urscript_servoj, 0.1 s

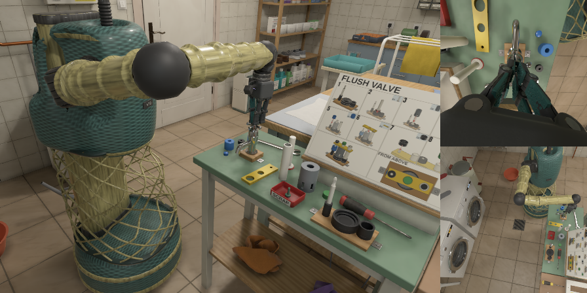R joints 108 23 82 109 105 84 -150, 624 80 159, 0 0 -100, -81 59 0, 8. Torso joints 514. Camera 880 -894 587, -33 81 -48, 92 40 3
servoj([1.8849, 0.4023, 1.4349, 1.9046, 1.8407, 1.4716, -2.6117])
rq_move(237)
set_torso([0.514])

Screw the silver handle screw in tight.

servoj([1.9229, 0.4055, 1.3913, 1.9031, 1.8671, 1.4369, -2.1787])
rq_move(243)
